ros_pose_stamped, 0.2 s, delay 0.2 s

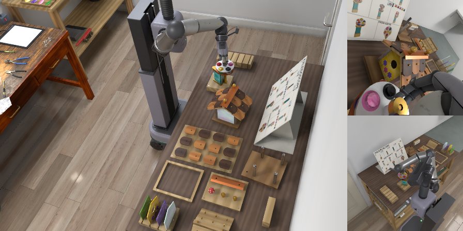R 412 -122 196, 0 0 -100, 33 -94 0, 20, tips 13 23 104, 20 54 106, 5 56 105, -8 35 47. Base. Camera 864 -1493 1527, -33 54 -77, 92 37 -13
pose: {position: {x: 0.4124, y: -0.1225, z: 0.1962}, orientation: {x: -0.986, y: -0.168, z: 0.000, w: 0.001}}
gripper: {position: 0.0196}
thumb: {thumb_x: 0.0125, thumb_y: 0.0226, thumb_z: 0.1041}
index: {index_x: 0.0201, index_y: 0.0538, index_z: 0.1055}
middle: {middle_x: 0.0052, middle_y: 0.0557, middle_z: 0.1049}
ring: {ring_x: -0.0081, ring_y: 0.0352, ring_z: 0.0474}
base: {forward: 0.0000, left: 0.0000, turn_left: 0.000}

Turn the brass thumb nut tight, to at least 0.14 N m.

pose: {position: {x: 0.4120, y: -0.1225, z: 0.1967}, orientation: {x: -0.969, y: 0.248, z: -0.001, w: 0.000}}
gripper: {position: 0.0044}
thumb: {thumb_x: 0.0145, thumb_y: 0.0360, thumb_z: 0.1002}
index: {index_x: 0.0186, index_y: 0.0458, index_z: 0.1031}
middle: {middle_x: 0.0050, middle_y: 0.0494, middle_z: 0.1025}
ring: {ring_x: -0.0081, ring_y: 0.0356, ring_z: 0.0469}
base: {forward: 0.0000, left: -0.0002, turn_left: 0.000}
